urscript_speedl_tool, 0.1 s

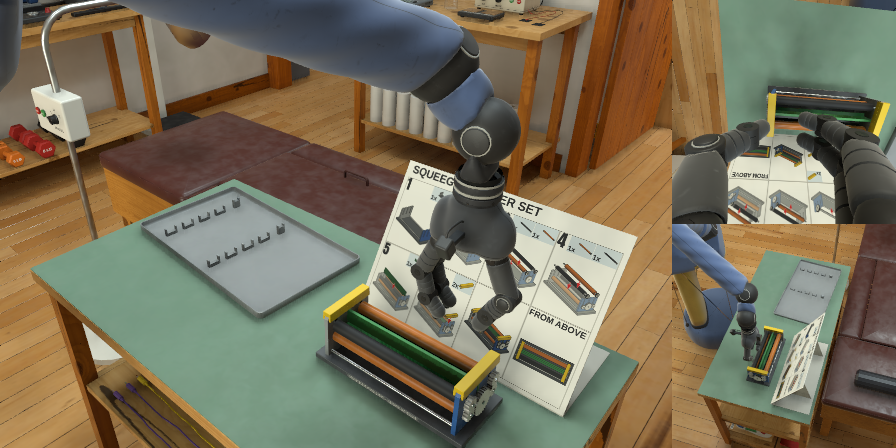R 166 525 648, -1 100 2, -75 -2 66, 36, tips 0 -30 177, 15 28 178, -15 29 178. Base. Camera 1548, -1 51 86, 100 1 0

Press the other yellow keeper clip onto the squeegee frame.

speedl(in_tool([0.007, 0.009, -0.010, 0.00, 0.00, 0.00]), a=5)
rq_move(195)
set_thumb([0.000, 0.000, 0.000])
set_index([0.000, 0.000, 0.000])
set_middle([0.000, 0.000, 0.000])
set_base([0.000, 0.000, 0.00])
